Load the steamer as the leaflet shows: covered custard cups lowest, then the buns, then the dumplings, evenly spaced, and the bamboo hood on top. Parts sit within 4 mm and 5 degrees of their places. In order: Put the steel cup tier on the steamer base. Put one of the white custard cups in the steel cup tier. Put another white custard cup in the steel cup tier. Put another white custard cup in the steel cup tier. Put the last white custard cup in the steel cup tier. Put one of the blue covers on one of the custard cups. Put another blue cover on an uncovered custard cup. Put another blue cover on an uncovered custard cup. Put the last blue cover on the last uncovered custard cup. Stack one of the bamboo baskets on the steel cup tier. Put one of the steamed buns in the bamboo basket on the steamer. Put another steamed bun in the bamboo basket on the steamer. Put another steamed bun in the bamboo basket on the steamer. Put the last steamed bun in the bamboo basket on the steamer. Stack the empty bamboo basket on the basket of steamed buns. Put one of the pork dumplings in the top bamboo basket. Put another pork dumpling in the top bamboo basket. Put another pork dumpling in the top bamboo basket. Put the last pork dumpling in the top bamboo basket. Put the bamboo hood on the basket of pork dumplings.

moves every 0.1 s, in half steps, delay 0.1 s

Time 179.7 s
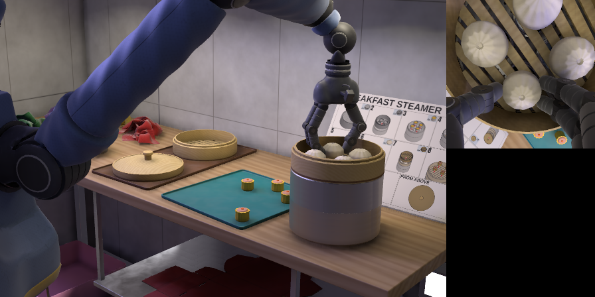C516 R568604628500600500401500483046t500465676i515533678m485533678e499500541

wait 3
Rt500504499i500497499m500497499
R497494498t500499500i500499500m500499500
Rt500498500i500501500m500502500
R497492498t500497500i500503500m500503500
R498486499t500498500i500504500m500504500
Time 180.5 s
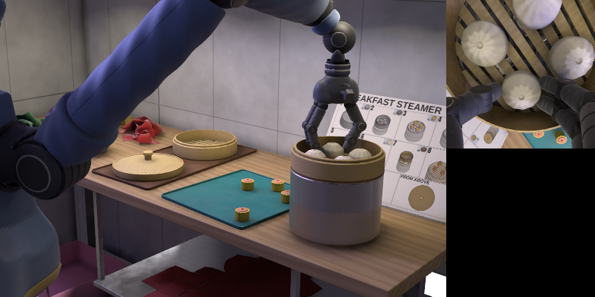C516 R568604628500600500401500483048t500464677i515534678m485534678e499500541

R498476496t500498500i500503500
R497462489
R497450477501500498500
R499444462504500498500
R500446453505500496500
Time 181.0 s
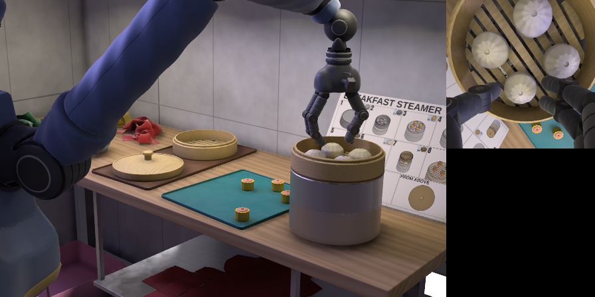C516 R568595625501600501401501483054t500461677i515537678m485538678e495497540

R502456454506500494500
R499466462
R499476471502500497500
R499484483
R498492492
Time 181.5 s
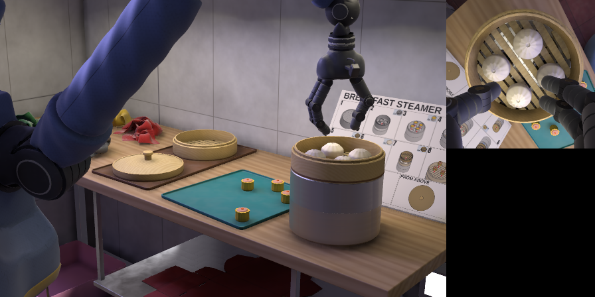C516 R569587616504600505402505483054t500461677i515537678m485538678e488495530

hold
hold
R495482501t500492500i500508500m500508500
R489468507501500498500t500483500i500517500m500516500
R474458529t500476500i500524500m500524500
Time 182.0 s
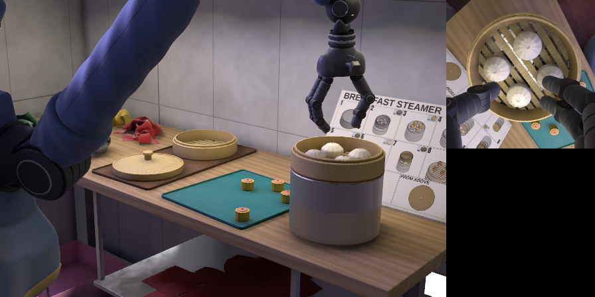C516 R568584615505600505402505483060t500458677i515541678m485541678e487494530

R459456550504500498500t500476500i500527500m500527500
R446464570505500499500t500474500i500524500m500524500
R439480582t500477499i500523499m500523499
R438502589504502500500t500484499
R439516590506502501500
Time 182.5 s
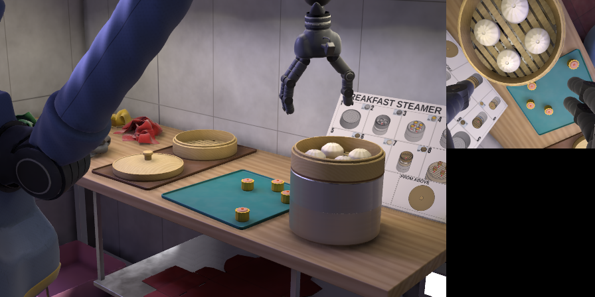C516 R556576633506600507402507484134t500421677i515577678m485577679e484491534

R441528588506502501500t500497500i500503500
R443532587506502501500
R447536589507502504500
R448538590507500504500
R452538592508500502500
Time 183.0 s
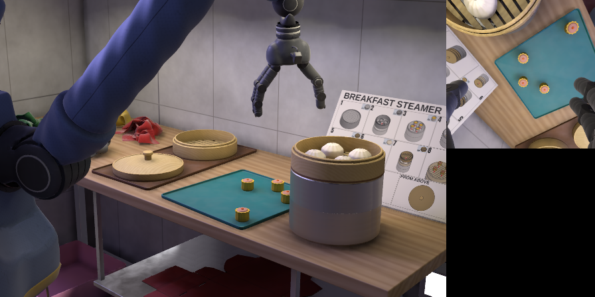C516 R541585658505599511401507486145t500415676i515583678m485582678e493494543

R451536594508502502500e561544546
R452534592508502502500e563546551
R455534592508502502500
R454532593508502502500
R451532594510502503500
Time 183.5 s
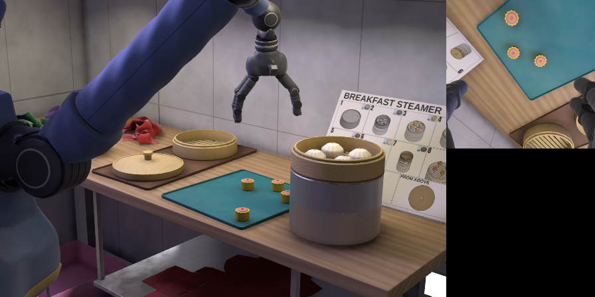C516 R529595683504599516401506488145t500415676i515583678m485582678e504500558

R453532595510502503500
R455532594510502503500
R455532594508502502500
R454532593508502502500
R452534592508502502500
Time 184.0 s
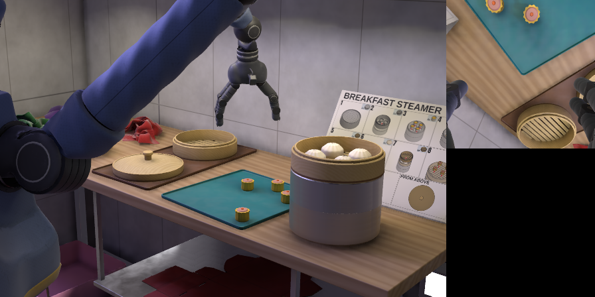C516 R516605710502598521401504491145t500415676i515583678m485582678e507501579

R454534593508502502500
R454532593510502503500
R454532593510502503500e508526580
R453532591508502502500e521544582
R453532591506502501500e518546583
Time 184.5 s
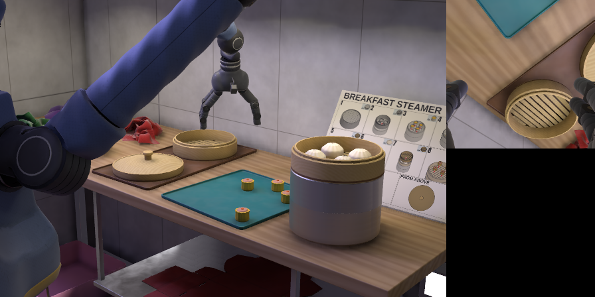C516 R504614736500597526400502493145t500415676i515583678m485582678e507504602

R455532592506502501500e514548585
R451532594508502502500e514556585
R452532592e519566586
R454532589506500501500e506558587
R459528580e495544579
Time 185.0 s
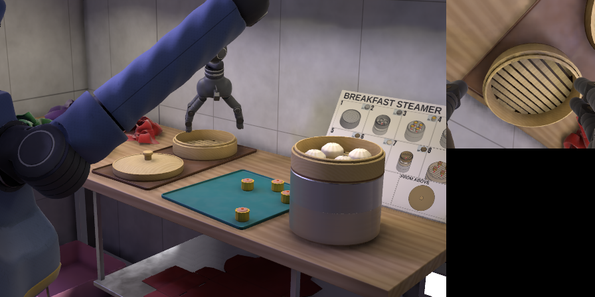C516 R491624761499596529400501495145t500415676i515583678m485582678e510517626

R463522569504502500500e499550567
R473516549e502542548
R483512532e500528531
R491502515
R495496504502500501500
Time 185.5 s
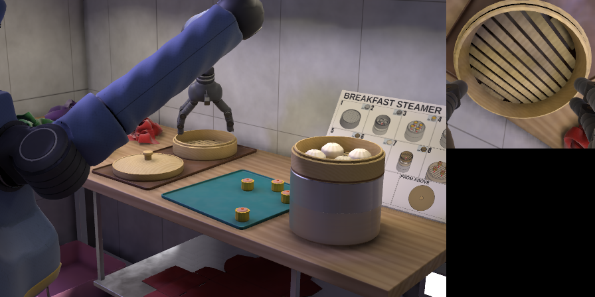C516 R484629776499595531400500496145t500415676i515583678m485582678e508526642

hold
R498498499
hold
hold
R497504498
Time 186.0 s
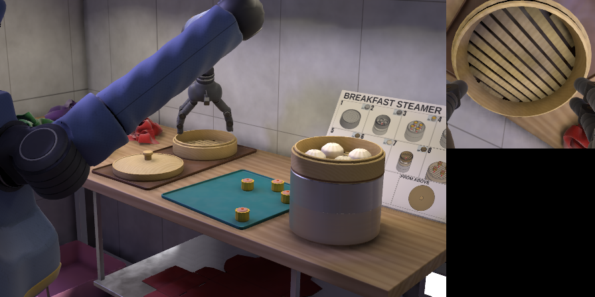C516 R484629776498595532400500496145t500415676i515583678m485582678e508526643

R498512496
R499524497
R498532499
R498536499
R498532499
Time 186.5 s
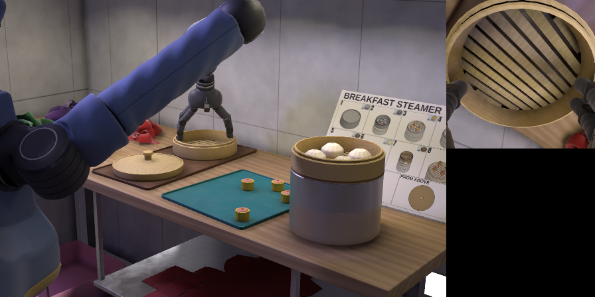C516 R484636776498595531400500496145t500415676i515583678m485582678e509528644

R497524498
R497514498
R498504499
R498500499
hold
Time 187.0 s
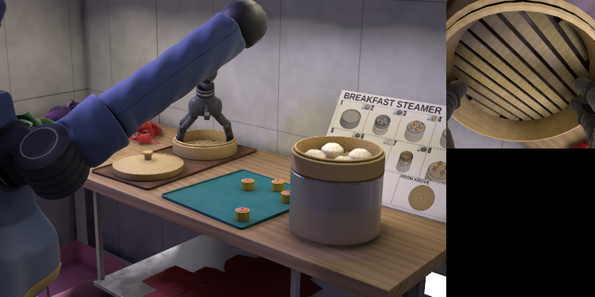C516 R484641776498595532400500496145t500415676i515583678m485582678e510531645

hold
Rt500497500i500503500m500504500
Rt500497502i500508500m500507501
R498496499t500497501m500507500
Rt500498501m500504500
R498496499t500494498i500504499
Rt500493498m500502500
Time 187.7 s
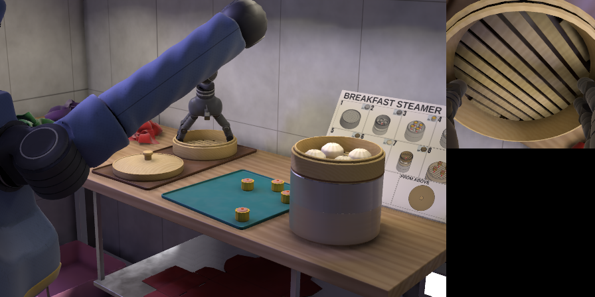C516 R485641776498595532400500496153t500413678i515588679m485589678e510531645

Rt500492497i500505498m500503499
Rt500491497
Rt500490496i500506497m500504498
Ri500507497m500505498
Rt500489495i500508497
R498494499i500509497m500507498
R498490499t500488494i500510496m500507497
R497484498t500487494i500511496m500508497
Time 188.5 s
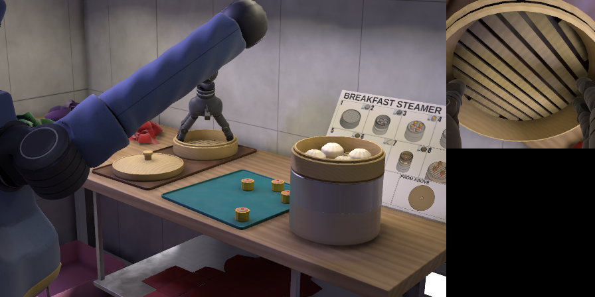C516 R485641776498595532400499496153t500412679i515586680m485587680e510531645

R497476498t500487493i500512495
R500462493t500486493m500509496
R504448486i500513494m500510496
R516436465t500485492i500514493m500510495e512484461
R529430443t500484492i500515493m500511495e523484437
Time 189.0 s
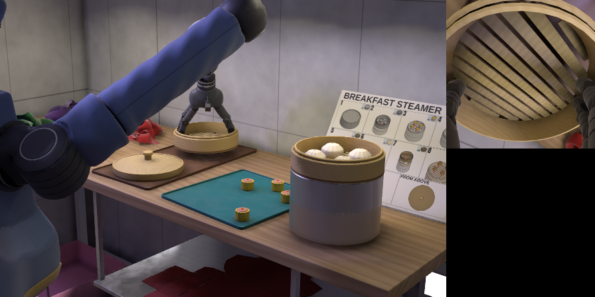C516 R486632774498595532400500496153t500412678i515587680m485587680e509527642

R538436425500498500500t500483492i500515493m500511495e530484422
R543442416t500482492i500516492m500512495e531486416
R545448413t500482491i500517491m500513494e531492413
R546452411i500518491e529496412
R544454410497498501500t500482490i500519491m500514493e529500412
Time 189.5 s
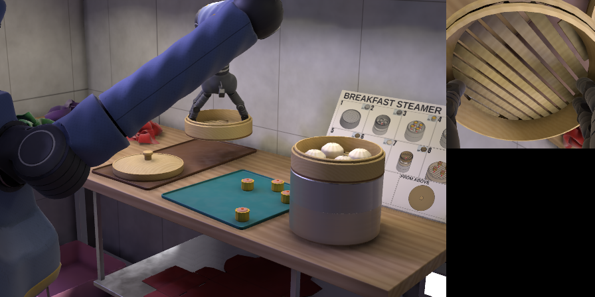C516 R497617753498595533400500495153t500412678i515587679m485588679e517523619

R545456408e527504411
R548458408498498499500t500481491i500519491m500514493e524508412
R548460408i500520491m500514494e523512411
R546460407t500482492m500515494e519514414
R546462407497498501500t500482492i500521491e518518415
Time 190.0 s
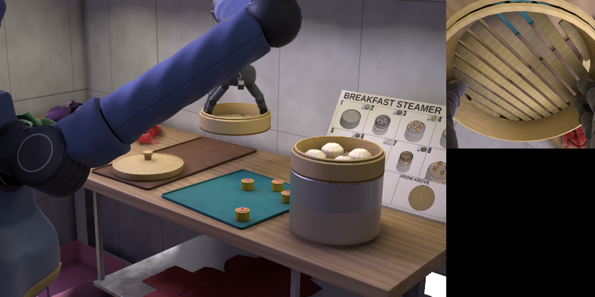C516 R511606728498594533400500493153t500413678i515588679m485589678e524524593

R547462409t500481492m500514494e517522417
R548462408498498499500i500519490e515526420
R546464407i500519490e512528421
R546466407498498499500e512532426
R547466405t500479490m500513493e510534429
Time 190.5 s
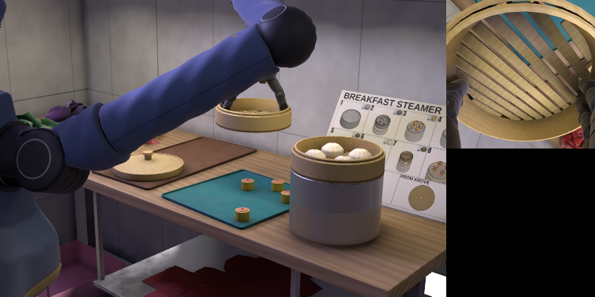C516 R524597702497594533400500491153t500415679i515590679m485591678e529530568

R546468407i500519490e509536433
R540474417496498500500t500478489e503526444
R536478428t500477489e491504448
R533480433i500520489e482490445
R531480432498500499500t500476489i500520489e477484442
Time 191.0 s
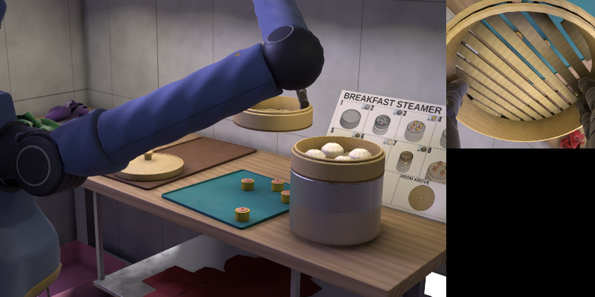C516 R536591680496595532401499489153t500415679i515589679m485590678e530538550

R533480429t500476488e477486442
R536482428498498499500e476488443
R535484425t500476487i500522489e471486443
R537486422t500475486i500522488e469486442
R539486416498500499500t500474486m500515494e462480438
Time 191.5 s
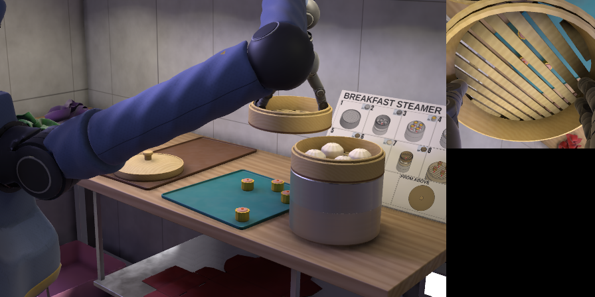C516 R546588661495595532401499488153t500414679i515589679m485590678e523535533

R543488409t500473486i500523488e447462436
R544490403498498499500t500473486m500515493e430444437
R545492401i500524488m500516492e420430443
R545496401e416424454
R545498401t500473485i500525487m500517492e420432466
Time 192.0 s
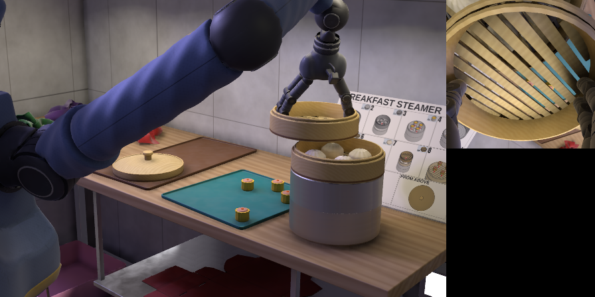C516 R559586635495595532401499486153t500413679i515588679m485589679e507523516

R539498411t500472484i500526487m500517491e446464473
R535498425m500518491e474490477
R526500445i500527486e488498486
R514500464t500471484m500518491
R506496482i500527485
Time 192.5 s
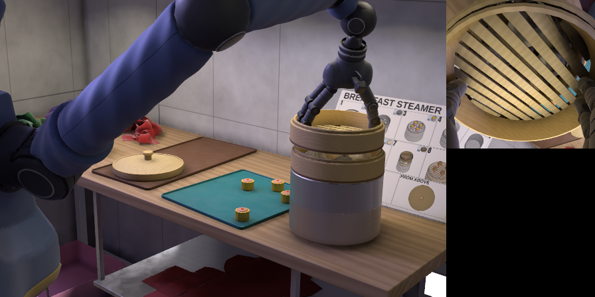C516 R569587615495595532401499486153t500413678i515588679m485589679e494514508

R500494493
R497496498500498500500i500528485m500518491
R497496501i500528484m500519490
hold
Rt500470484i500528483
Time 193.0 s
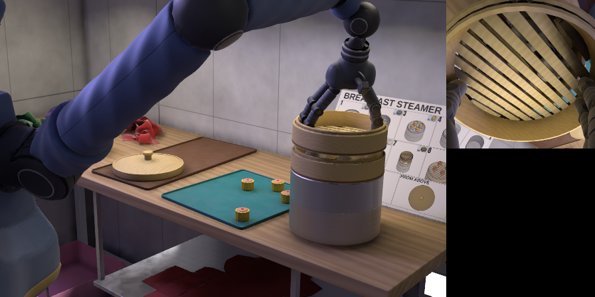C516 R569587614495595532401499486153t500413678i515589680m485589679e493514507

Ri500529483m500519490
R497498498
R499506497i500530483m500520490
R500512496500502500500
R498512496500504500500i500531483
R497510498500506500500t500469483m500520490
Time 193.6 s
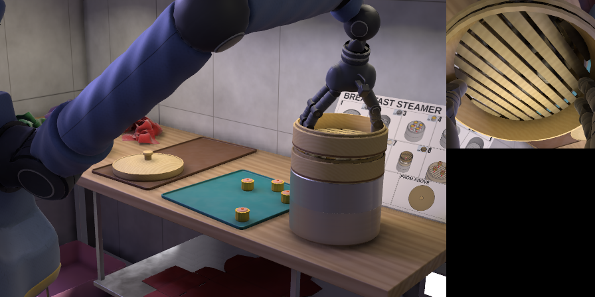C516 R570589614495595532401499486153t500414678i515589678m485590678e494515507

R494506499500510500500i500531482m500520490
R494504499500512500500
R494502499500510500500t500467482
R494502499500506500500
Rt500467481
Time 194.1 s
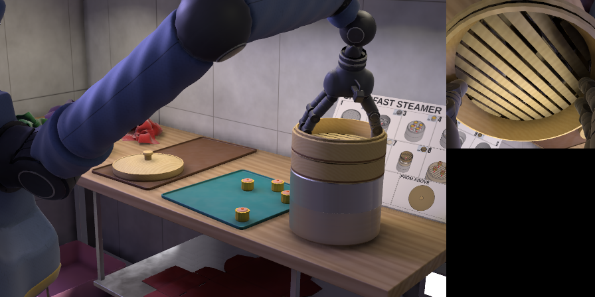C516 R569592613498595532400499495153t500414679i515589679m485590678e494518504

R497500498499502502500i500533481
Rt500467480m500522489
hold
R497502498501502503500t500466480i500533480
Rt500465480i500534480
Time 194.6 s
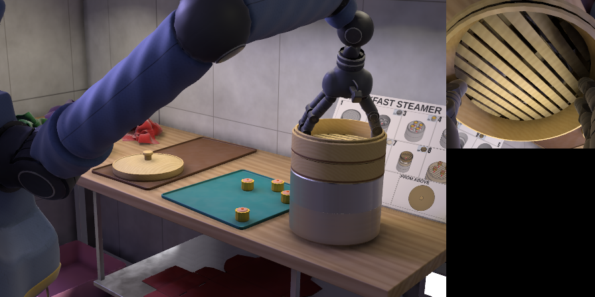C516 R569592613499595532400500496153t500414678i515589679m485590679e494518503

hold
R497500501t500465479i500534479m500522488
Ri500535478m500523488
R496500502t500464478
hold
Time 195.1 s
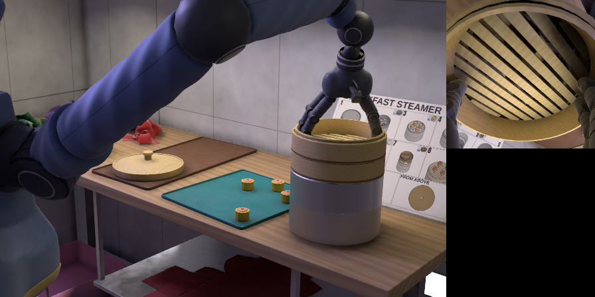C516 R569592613499595532400500496153t500413678i515588679m485589679e494518503

R497500501i500536478
Rt500464478m500524487
Ri500537477
Rt500490494i500509494m500503497
R497498501t500505498i500494498m500492499
R497496501t500508499i500491499m500490499
R497494501t500511500i500488500m500488500
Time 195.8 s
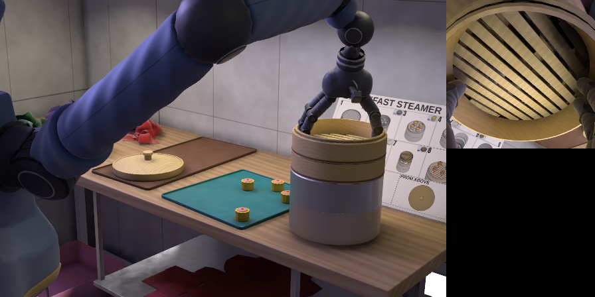C516 R569592614498595532400499496148t500414676i515584678m485585678e494519504

R497488501t500509500i500487500m500488500
R497476501t500507500i500487500m500488500
R494464506t500505500i500488500m500488500
R486448520499500502500t500505500i500487500m500487500
R474440540t500506500i500487500m500487500
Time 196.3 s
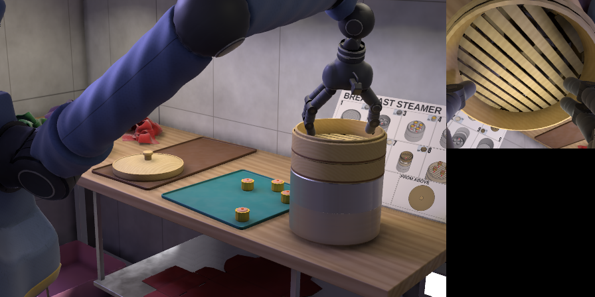C516 R568587615498595532400499497117t500427677i515566678m485567678e494516505

R457448560497498501500t500508500i500487500m500487500
R444464574496498500500t500509500i500487500m500488500
R432484578495498497500t500509500i500487500m500488500
R424502573495498497500t500509500i500488500m500488500
R422518565496498495500t500510500i500488500m500488500
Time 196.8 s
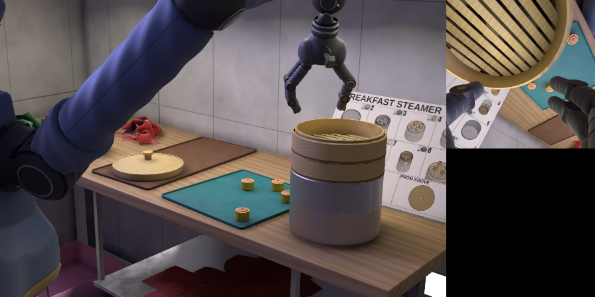C516 R555578633498596527400500496086t500439677i515547678m485548678e493507516

R422534553496498495500t500510500i500488500m500488500
R421552539495496497500t500510500i500489500m500488500
R424566522495496497500t500512500i500495500m500495500
R431576503495498497500t500512500i500496500m500495500
R437580485494498499500t500512500
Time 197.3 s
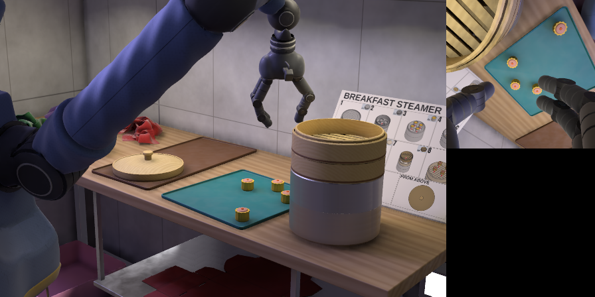C516 R534591644502598521400504493057t500454677i515533678m485534678e497508520

R445582472496496500500t500503500i500499500m500499500
R450584463496496500500t500502500i500497500m500496500e516538473
R455584459493498500500t500505500i500499500m500499500e514536476
R457584458493498500500t500504499i500499500m500499500e517536480
R459584459493498500500t500502500i500501500m500501500e520540479
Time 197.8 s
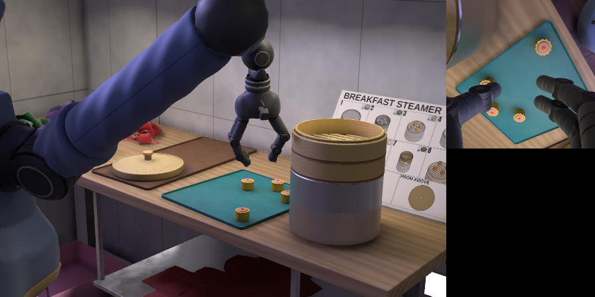C516 R522613637503599516400505491046t500462677i515530678m485530678e502517515

R463578461t500501500i500499500m500499500e517538480
R470566468496498500500t500504499i500497499m500497499
R476552474t500501500i500501500m500501500
R481536482t500502500
R487520490
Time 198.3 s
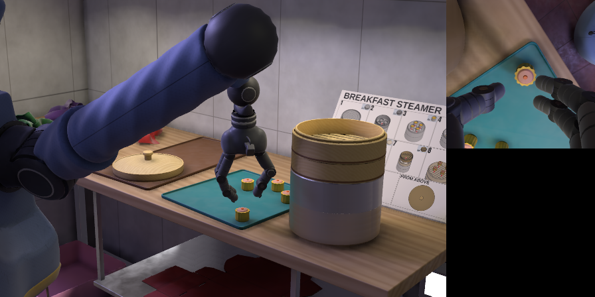C516 R514633628503599512401504489040t500467676i515529677m485529677e505526510

R491508495
hold
hold
R500504500
R502516501
R502528501
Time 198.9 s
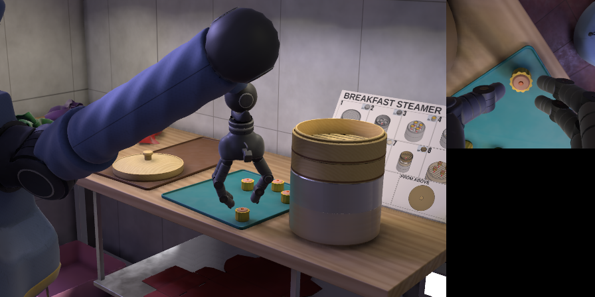C516 R513637626503599512401504490041t500468676i515531678m485531678e506528509

R498536499
R498532499
R496520500
R496508500
hold
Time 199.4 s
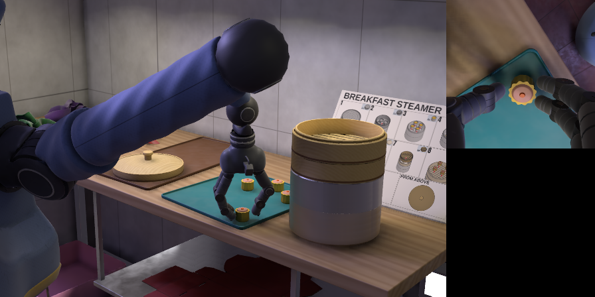C516 R513645627503599512401504490041t500468676i515531678m485531678e510532511

R498498499
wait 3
Rt500504500i500496500m500496500
hold
Rt500504500m500496500
Rt500504500i500496500m500496500
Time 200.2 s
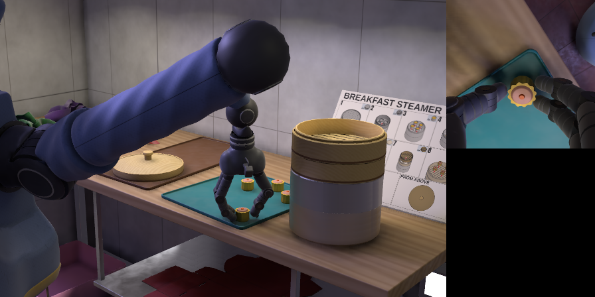C516 R513646627503599512401504490034t500471676i515528678m485528678e511532511

Rt500504500i500496500m500496500
Rt500504500i500496500m500496500
Rt500499500i500496500m500496500
Rt500501500i500499500m500499500
Rt500504498i500498499m500498499
Rt500508498i500498499m500498499
R497490498t500507498i500497499m500497499
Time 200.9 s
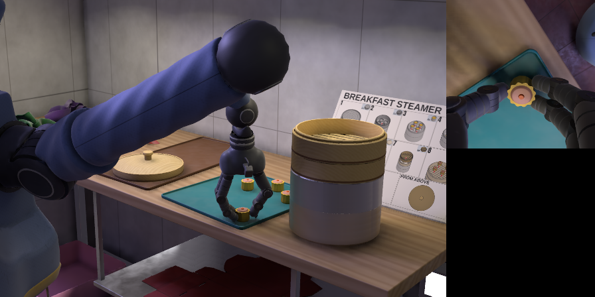C516 R513646627503599512401504490029t500473677i515524678m485524678e511532511

R498476499i500496499m500496499
R499456502
R502436504498500499500
R508416507
R515404509499500497500
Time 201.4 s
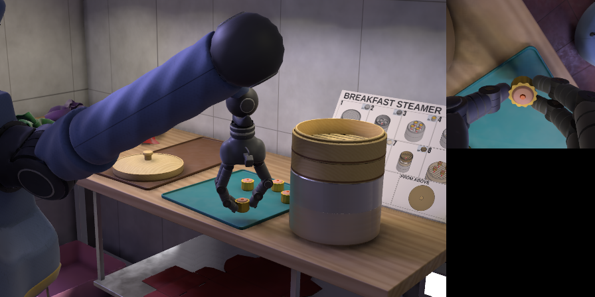C516 R514637627503599512401505489027t500475676i515525678m485525678e507528510

R522400513502498497500e461452500
R530400516502498497500e464452506
R536400514500500496500
R538402514501500494500
R541404513501498494500
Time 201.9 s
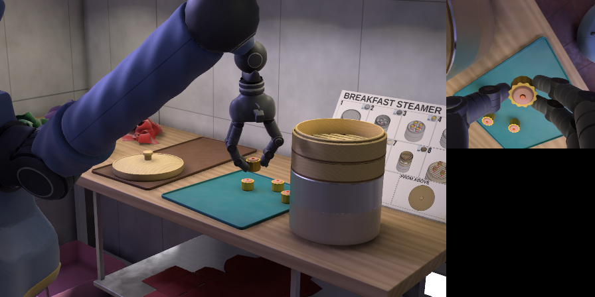C516 R521611630506599512401508489027t500475676i515525678m485525678e497514512

R545406511501498494500
R549410508501498494500
R557414506501498494500
R567426501501500494500
R580442494503500495500
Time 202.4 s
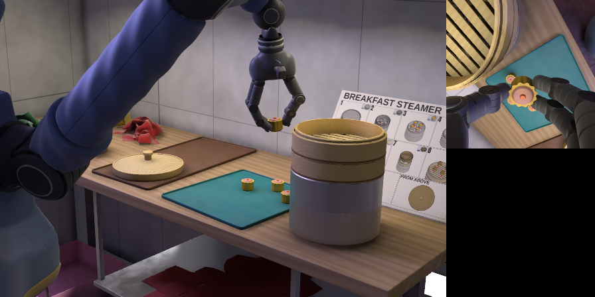C516 R535586633511598514402513487027t500475676i515525678m485525678e488502517

R589462488503498495500
R592482483501498494500
R586496481501500494500
R571504482
R553506485500500496500
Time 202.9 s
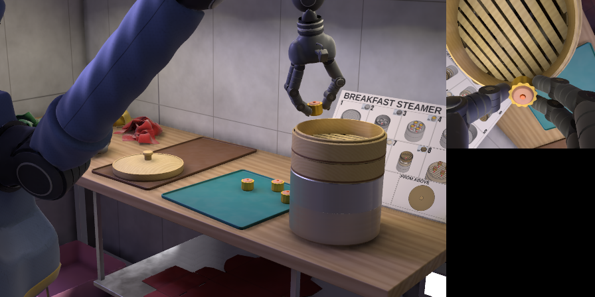C516 R559578630514598516402516486027t500475676i515525678m485525678e489500522

R534504490e509506505
R517500494e505504503
Re504504500
R498498499
hold
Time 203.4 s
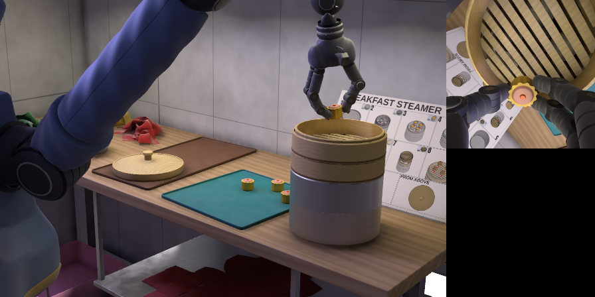C516 R568579628515598516403517486027t500475676i515525678m485525678e490500524

hold
R498504499500500500500
R498512499498500503500
R498524499497500510500
R499534502495500516500
R500538500495498516500
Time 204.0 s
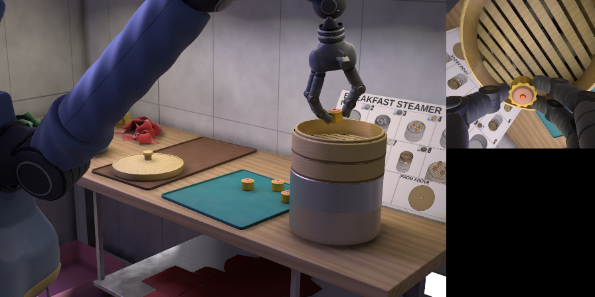C516 R568583628512598514402514486027t500475676i515525678m485525678e492501525

R498536499497498512500
R497524498499500506500
R497514498
R497506498
hold
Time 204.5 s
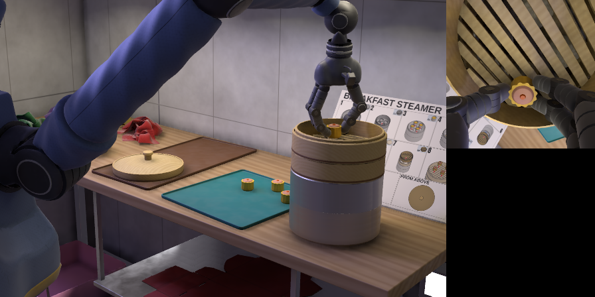C516 R568592628503599512401504485027t500475676i515525678m485525678e497503529

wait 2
Rt500502499i500498499m500498499
R496494500t500501500i500499500m500499500
Rt500498500i500502500m500502500
R497492498t500497500i500503500m500503500
R497482498i500503500m500503500
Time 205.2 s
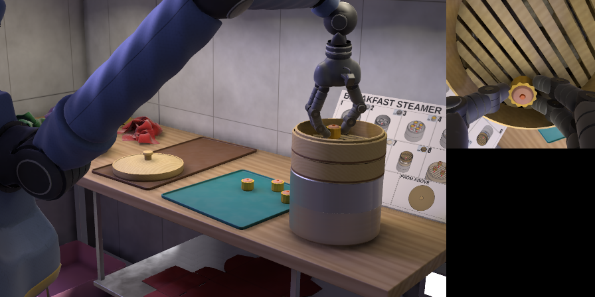C516 R568592628503599512401505485029t500474676i515526678m485525678e497503529

R492468502503500499500
R479450511508500498500t500499500
R463440522510500494500t500499500
R442452542505502496500t500498500
R428478562497502501500
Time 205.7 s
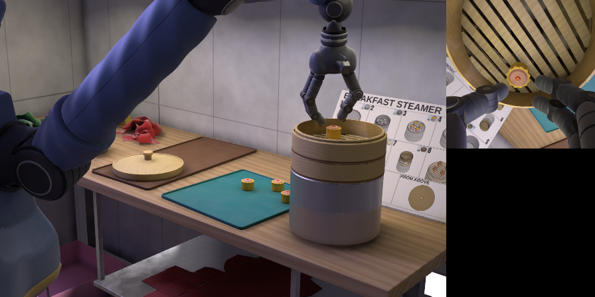C516 R564583631505599516401507485034t500472676i515528678m485528678e494502526

R426510573492502505500
R429536572491502507500
R437556567492504505500
R441566560493504503500
R445572558495504504500
